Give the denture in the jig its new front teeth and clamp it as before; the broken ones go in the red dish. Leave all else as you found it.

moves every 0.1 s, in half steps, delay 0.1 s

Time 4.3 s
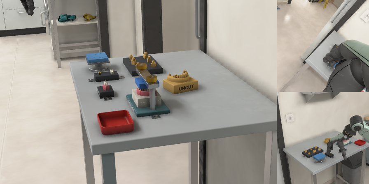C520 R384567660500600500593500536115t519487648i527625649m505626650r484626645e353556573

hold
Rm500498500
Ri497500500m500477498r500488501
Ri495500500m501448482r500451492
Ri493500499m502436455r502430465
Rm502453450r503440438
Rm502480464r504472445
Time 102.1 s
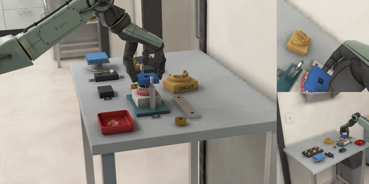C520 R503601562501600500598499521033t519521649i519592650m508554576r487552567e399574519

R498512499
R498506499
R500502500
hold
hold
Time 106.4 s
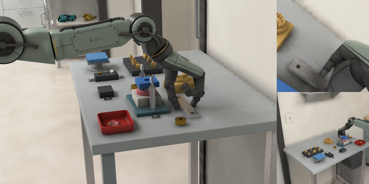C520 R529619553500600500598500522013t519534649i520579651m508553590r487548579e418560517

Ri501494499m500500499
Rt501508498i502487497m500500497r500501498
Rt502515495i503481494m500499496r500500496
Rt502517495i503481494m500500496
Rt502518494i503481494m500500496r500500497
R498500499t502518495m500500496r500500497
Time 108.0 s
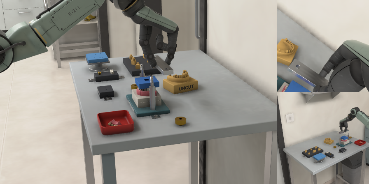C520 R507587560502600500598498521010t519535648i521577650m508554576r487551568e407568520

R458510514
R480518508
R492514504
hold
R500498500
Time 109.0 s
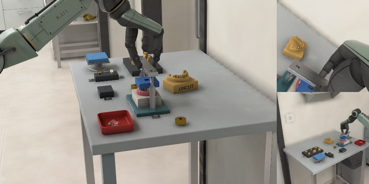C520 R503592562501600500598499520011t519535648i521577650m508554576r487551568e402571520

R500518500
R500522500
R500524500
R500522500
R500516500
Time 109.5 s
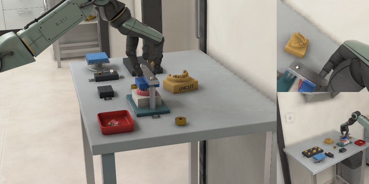C520 R503598562501600500598499520011t519535648i521577650m508554576r487551568e401573520

R498508499
hold
hold
Rt502514496i502486496
Rt501505499i501495499
Rt500499500i500501500
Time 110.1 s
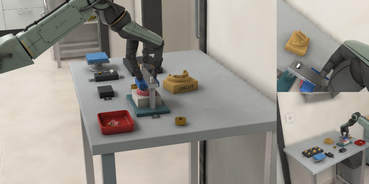C520 R503599562501600500598499520011t520535648i521577650m508554576r487551568e400573519

hold
Rt500499500
Ri500501500
R500500500t500497500i500502500
Rt500496500i499504500
Ri499503500
Rt500499500m500499506r500498505
Rm500498509r500497508
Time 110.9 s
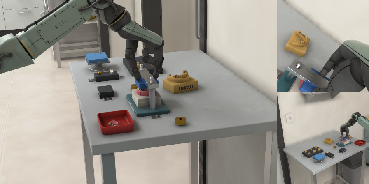C520 R503599562501600500598499520019t519529649i520582650m508554576r487551568e400573519

R500494500m500499510r500498509
R500486500m500500507r500499507
R500478500m500501504
R499476502t500499500i500501500m500500503r500500502
R497476515499492502500t500496500i500504500m500500502r500500501
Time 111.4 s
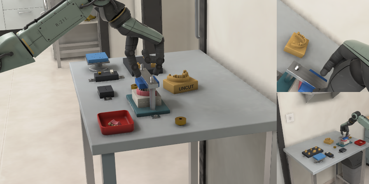C520 R503595562501600500598499520018t519530649i520583650m508552588r487548579e401572520

R492478531499482502500
R488482548500474500500
R484486563500470500500
R484494570500468500500
R483504572500466500500
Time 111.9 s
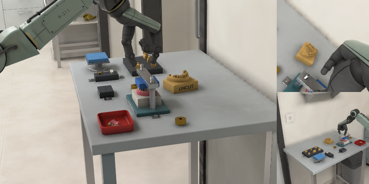C520 R499590576501600500590500543024t519526649i520587650m508552589r487548579e404569524

R483518572500466500500
R482532569502468501500
R484550563502472501500
R489566553500476500500
R491570536500484500500
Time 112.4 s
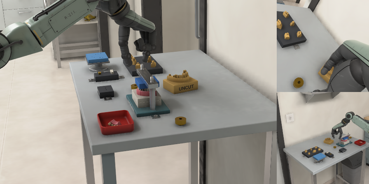C520 R495599593500600499576501565024t519526649i520587650m508552589r487548579e404567529

R494562518503492500500
R496548505
R500532500
R500514500
hold
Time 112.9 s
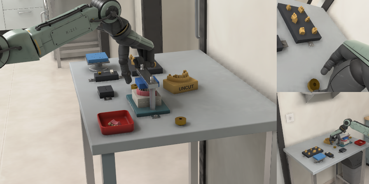C520 R494612597500600500572500570024t519526649i520587650m508552589r487548579e403568529

hold
hold
R497514498
R495528496t500503500i500497500
R497530498t500506500i500493500
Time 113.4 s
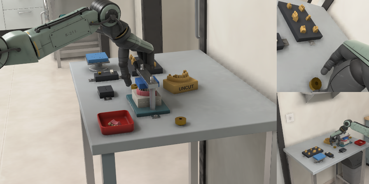C520 R494616596500600500572500570024t519526649i520586650m508552589r487548579e402569529

R500522500
R500512500t500505500i500493500
Rt500504500i501495500
Rt500504500
Rt500501500i500497499
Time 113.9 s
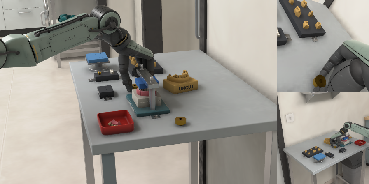C520 R494618596500600500572500570012t519534649i521578651m508552589r487548579e402569528

Rt501505499i501492498m500500498r500500499
Rt501511497i502486496m500499496r500500496
Rt501515496i502484496
Rm500500496r500500496
R500496500t501515496i502485496m500500496r500500497
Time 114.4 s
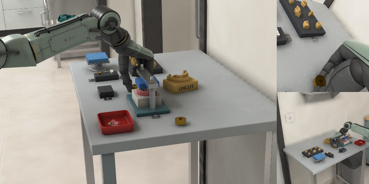C520 R494619596500600500572500570010t519534649i521576650m508551585r487548575e401569528

R500478500m500500496r500500497
R501454498500498500500t501512497i502487496m500500496r500501497
R504426495500492500500t501510498i502489497m500500496r500501497
R503408490500484500500t501509498i501490497m500500496r500501497
R506406482499476502500t501508498i501491498m500501497r500501497
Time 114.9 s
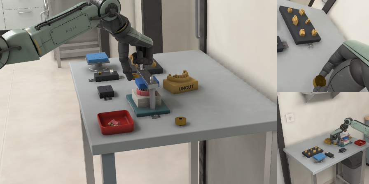C520 R494601595501600500565500576011t519534649i521576650m509552578r487549570e404568528

R509416474499470502500t501508498i501492498
R511434468499466502500t501507498i501493498m500502499r500501498
R509452467502464501500i501493498r500502499
R510470465502464501500t501506499i501494499r500501500
R511484464499464502500t501510498i501491498
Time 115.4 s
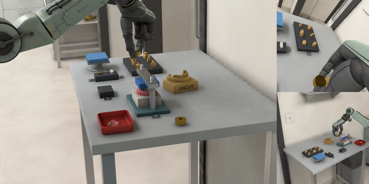C520 R497587586501600500538500593012t520534649i521576651m509554577r487551568e414561525

R510494465499464502500t501515497i502486496
R509502467499466502500t501512497i502487496
R508506471500470500500t501509498i502489497m500500499r500500499
R508508476500476500500t501507498i501492498
R506512482499484502500t501506498i501494498
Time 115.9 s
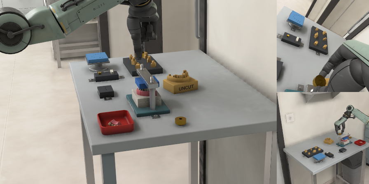C520 R499588578501600500512500599012t520534649i521576650m509554576r487551568e422555522

R503514490499490502500t501506499m500500501r500500501
R502508494500496500500t501508498m500500502
Rt501511497i501489497r500500502
Rt501516496i502485496
Rm500500499r500500499
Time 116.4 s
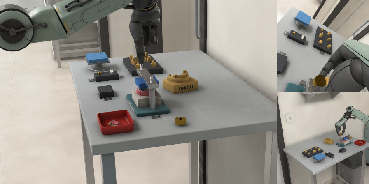C520 R500590577500600500507500600011t520534648i521576650m509554578r487551569e423554521

R499502502
R500506503t502515496
R504510505t502514496
R503512502t501513497i502486496
R502514501t501512497
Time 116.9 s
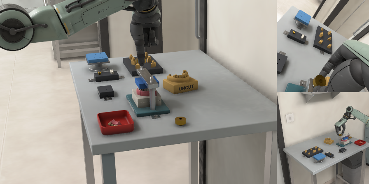C520 R500592577500600500507500600011t520535648i521576650m509554576r487551568e423553521

R500516500i502487496m500500499
R500516500500506500500
R500510500500532500500t501512497
R501502498500560500500
R500500497500574500500t502515496i502486496
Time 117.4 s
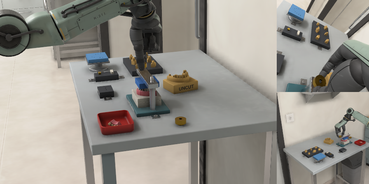C520 R500595577499600500531500595011t519534648i521575650m509554576r487551568e417560520

R500500497500576500500i502485496
R500500497500574500500
R500502497498572499500
R500502497498572499500t502514497i502486496
R500500497500572500500t501513497i502487496
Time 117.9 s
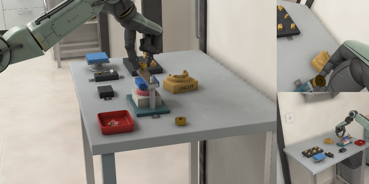C520 R500595577499600501589500546011t520534648i521576650m509554576r487551568e405569523

R500502497500574500500t501512497i502488496
R500502497497574500500t501511498i502489497
R500500497497572500500
R500500497497574500500t501514496i502486496
R500502497498576499500
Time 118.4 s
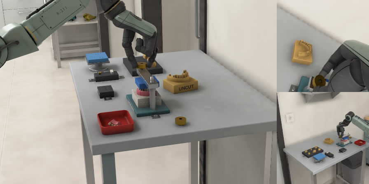C520 R500595576499600501599501484012t520534649i521575650m509554576r487551568e402567532

R500502497498574499500t501512497i501489497
R500500497498552499500t501513497i501489497
Rt502516496i502487496
R501500498499504502500
Rt502515496
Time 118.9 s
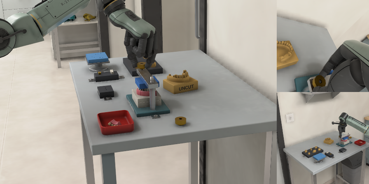C520 R500595576500600500585500448012t520533649i521575650m509554576r487551568e405562539

Rt501516496
Rt501515497i501488497
Rt500507499i500495499
Rt501500500i501500500
Rt500499500i500501500
R501502498
Rt500500499i500501500
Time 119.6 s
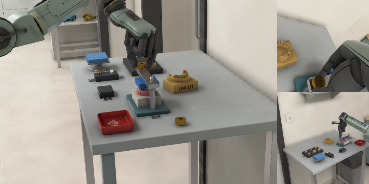C520 R500595576500600500585500448015t520531649i521576650m509554576r487551568e405562539

Rt500499500i500502500
Rt500495500i499507500m500499502r500499502
Rt499491500i498510500m500499507r500498506
Rt499490500i498512500m499499510r500497508
Rt500490500i499512500m499499509r500498507
Rt500493500i500509500m499500507r500500506
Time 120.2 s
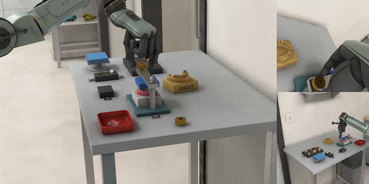C520 R500595576500600500585500448030t519521649i520588650m508552584r487548574e405562539

Rt500497500m500500503
Rm500501502
Rr500500501
Ri500501500m500500501
hold
R502500501500492500500
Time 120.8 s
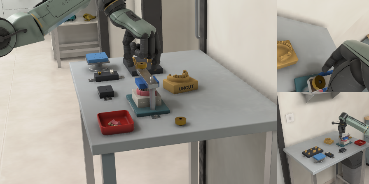C520 R500595576500600500585500448038t519517649i520595650m508552589r487549579e405562539

R504500501500482500500
R506500499500474500500
R506500499500468500500
R507500500500464500500
R506500502502462501500
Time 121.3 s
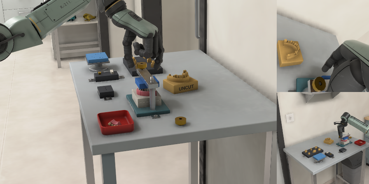C520 R501595576499600500596500472038t519517649i520596650m508552589r487549579e404565535

R506500502503462500500
R509498501501464498500
R519500508500474500500
R529502518
R531500522
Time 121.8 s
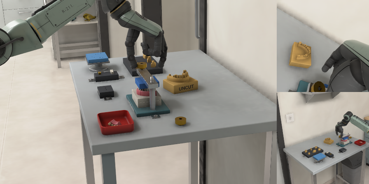C520 R505595578499600500600501498043t518511649i520596650m508552589r487549579e406565532

R529500518t502506500
R528500506t502509500
R529500491t500511500
R524500478t498512499
R515500469t495510499
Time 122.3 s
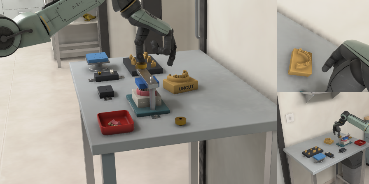C520 R512595580499600500600501498041t528514649i520596650m508552589r487549579e411560534

R506500465
R497502460t487506499
R486504465t487497500
R476504478t489492500
R472502495t493490500
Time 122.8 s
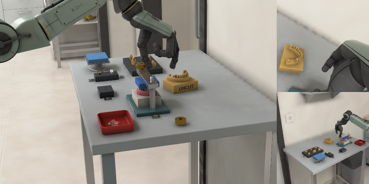C520 R511595572499600501600501497031t516524648i520596650m508552589r487549579e408564529

R474500508t501493501
R480502518t505495501
R490500525t506497501
R498500530t507499501
R505500534t509501501
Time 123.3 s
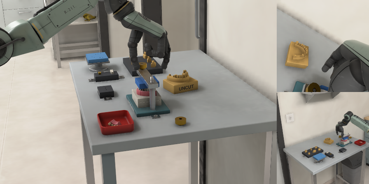C520 R506596576499600500600501498043t513512648i520596650m508552589r487549579e406565531

R516498529t510505501
R525500520t509509500
R528500506t505510500
R527498493t501510499
R521498481t498508500
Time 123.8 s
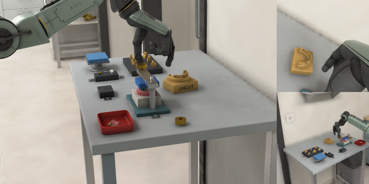C520 R512596580499600500600501498037t528518649i520596650m508552589r487549579e410561534

R513500472t496505500
R505500466t493502500
R497502463t490498500
R485504469t487493500
R475506477t487489500
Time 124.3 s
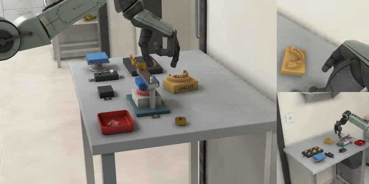C520 R512595574499600501600501497026t523529648i520596650m508552589r487549579e410563530

R471506492t490486500
R473502507t495486500
R480502518t499491500
R490500525t503497501
R497500528t505500501
